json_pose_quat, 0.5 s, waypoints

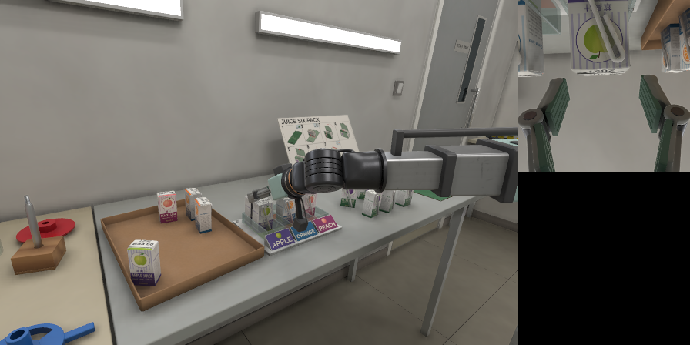R 534 -570 112, 1 -85 -53, 100 1 0, 65. Base. Camera 906 -25 386, -52 -80 -31, -84 53 3
{"arm": {"position": [0.534, -0.570, 0.112], "rotation": [0.347, 0.615, 0.622, -0.339], "gripper": 0.065}, "base": [0.000, 0.000, 0.000]}

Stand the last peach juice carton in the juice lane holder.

{"arm": {"position": [0.617, -0.631, 0.153], "rotation": [0.307, 0.672, 0.662, -0.125], "gripper": 0.059}}
